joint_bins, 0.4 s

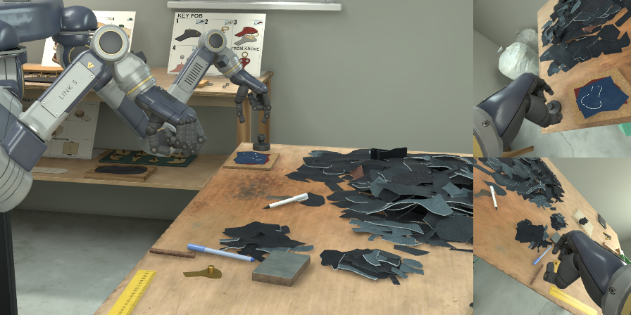R joints 60 68 -50 112 59 -101 26, 470 -274 173, 0 0 -100, 100 9 0, 10, tips 18 29 106, 18 65 108, 6 43 74, -10 40 66, -22 39 59. L joints 31 44 10 97 10 -107 -22, 483 450 101, 0 0 -100, -97 -22 0, 28, tips 15 -16 124, 15 -76 126, 6 -43 74, -10 -41 66, -22 -39 59. Torso joints 424. Base. Camera 851 -1585 532, -19 95 -25, 98 20 0

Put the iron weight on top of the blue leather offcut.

128 128 128 128 128 128 128 29 128 128 128 128 128 128 128 128 128 128 128 128 128 128 128 147 146 134 96 124 142 120 74 128 130 128 128 126 128 128 127 128 128 128 128 128 128 128 128 128 128 128
